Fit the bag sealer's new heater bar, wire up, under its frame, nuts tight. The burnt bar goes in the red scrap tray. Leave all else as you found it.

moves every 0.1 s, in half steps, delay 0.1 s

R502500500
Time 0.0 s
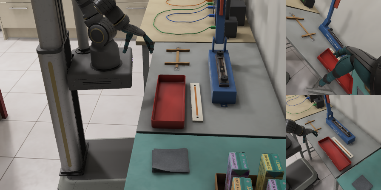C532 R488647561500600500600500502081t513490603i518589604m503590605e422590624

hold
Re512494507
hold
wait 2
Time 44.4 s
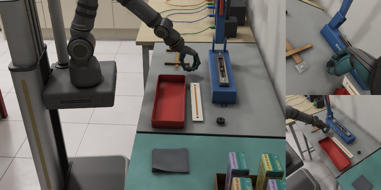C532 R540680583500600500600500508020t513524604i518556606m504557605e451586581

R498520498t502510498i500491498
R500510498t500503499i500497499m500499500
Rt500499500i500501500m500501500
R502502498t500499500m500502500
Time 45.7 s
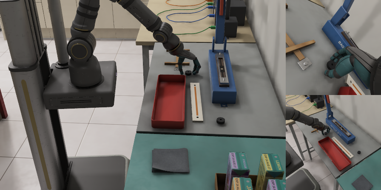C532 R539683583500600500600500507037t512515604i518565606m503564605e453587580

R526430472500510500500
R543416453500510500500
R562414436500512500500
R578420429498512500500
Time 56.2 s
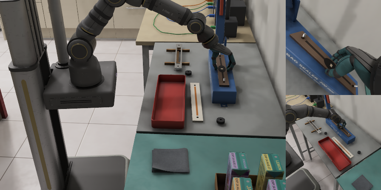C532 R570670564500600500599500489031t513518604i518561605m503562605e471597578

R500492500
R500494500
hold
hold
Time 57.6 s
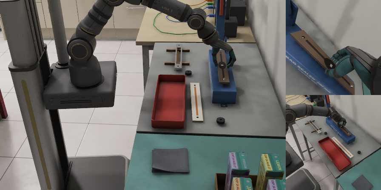C532 R570665564500600500599500489031t513518604i517561605m503561605e470596578

R500482500
R500480500
R500480498
R500480498
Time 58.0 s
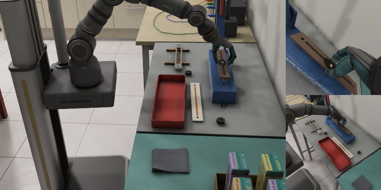C532 R570663564500600500599500489031t513518604i517561605m503561605e470596578

hold
Rt500519495
hold
hold
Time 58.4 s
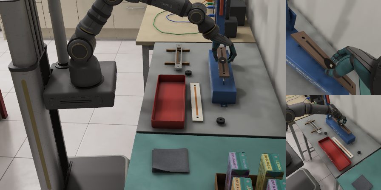C532 R570661564500600500599500489031t513518604i517561605m503561605e469595578

R483492489
R462488474
R431490454
R408502439
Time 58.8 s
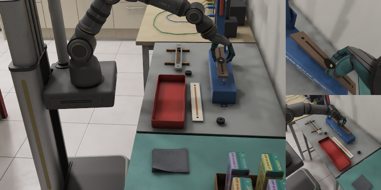C532 R567660562500600500599500489031t513518604i517561605m503561605e467594578

R394512428
R387518424
R383520425
R383522423
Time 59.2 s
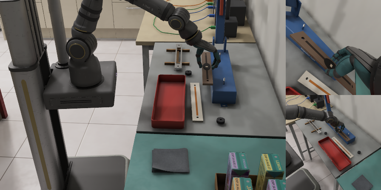C532 R551661551501600500599499489031t512518604i517561605m503561605e456589575

R383522423
R385524423
R387530424
R394542428
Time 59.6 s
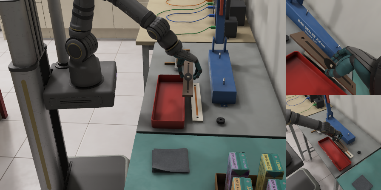C532 R532665539500600500599500489031t512518604i517561605m503561605e446585575

R412558441
R435572456
R462576474
R481568487
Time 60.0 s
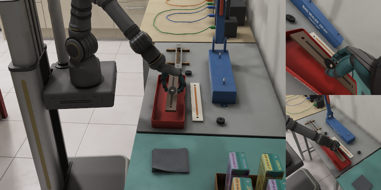C532 R519674530500600500599500489031t512518604i517561605m503561605e442585573

R494550496
R498530500t501515497i500490498m501495499
R500514500t500505500i500497500m500498500
R500506500t500499500i500501500m500501500
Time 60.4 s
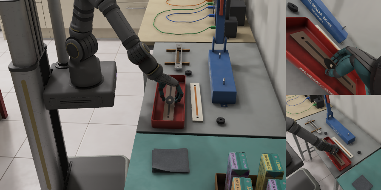C532 R517682529500600500599500489031t512517604i517561605m503561605e446586570

Rt500499500i500501500
Rt500499500i500502500m500502500
Rt500498500i500502500m500502500
Rt500495500i500505500m500505500
hold
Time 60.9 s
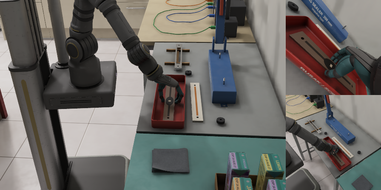C532 R517683529500600500599500489037t512514605i517564605m503564605e446586570

hold
hold
R504476500
R508452500
R532428500500498500500t501500500
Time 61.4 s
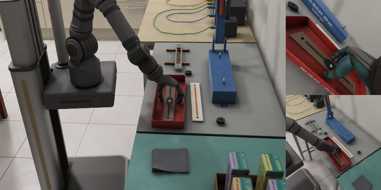C532 R517682529500600500599500489045t512511605i517567605m503568605e446586570

R558424501
R592442505
R611472506500498500500t500501500
R611508506
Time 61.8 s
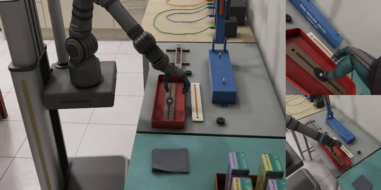C532 R524671529500600500599500490045t513511604i517568605m503568605e445586572

R594534504500496500500
R562550502
R534554500
R512540501
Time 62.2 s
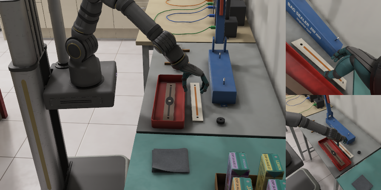C532 R540674530499600500600501492044t513511605i517568605m503568605e457590568

hold
R500508500
hold
hold
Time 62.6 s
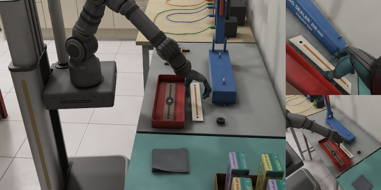C532 R541679530500600500600500492044t513511605i517568605m503568605e459592566

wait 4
R500506500
R502512498
R502520498
R502522498
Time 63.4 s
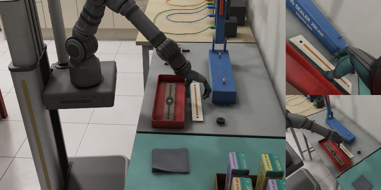C532 R541680530500600500600500492044t513511605i517568605m503568605e460592566

R500520500
R500516500t500503500i500497500m501497500
R500510500t500505500i500495500m501495500e506504502
R500506500m500495500e506502504
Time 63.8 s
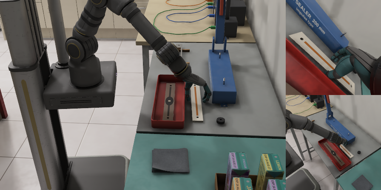C532 R541683530500600500600500492043t513512605i517567605m503567605e461593564

Rt500504500i500495500m500495500
R500502500t500504500i500495500m500495500
Rt500501500m500495500
Rt500503500i500499500m500499500
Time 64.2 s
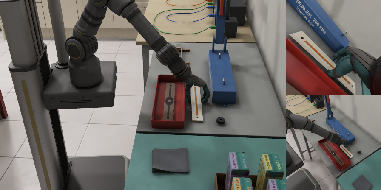C532 R541684530500600500600500492034t513515605i517561605m504562605e461593565

Rt500510498i500496499m500499499
Rt501516496i500493498m500497498
R500490500i500492498
R502466500t501515497i500490498m500494499
R506436506
R515408515
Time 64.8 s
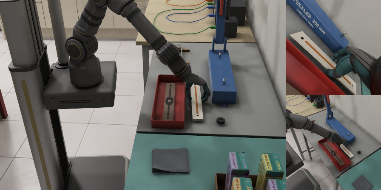C532 R541681530500600500600500492031t513518604i518561605m503562605e461593565

R530402536500502500500
R549410557
R565430578
R577450590500502500500
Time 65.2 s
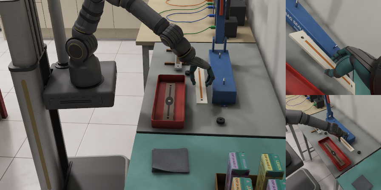C532 R546667536500600500600500491031t513517604i518561605m503561605e458590571

R582466597
R584474597500502500500
R580480595500502500500
R573482588
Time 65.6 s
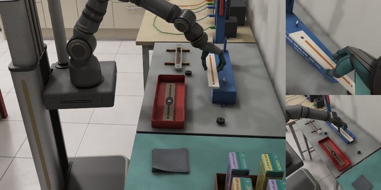C532 R559661551499600500600501490031t513517604i518561605m503561605e462591576

R562490574500502498500
R549500557
R532508538
R517508521
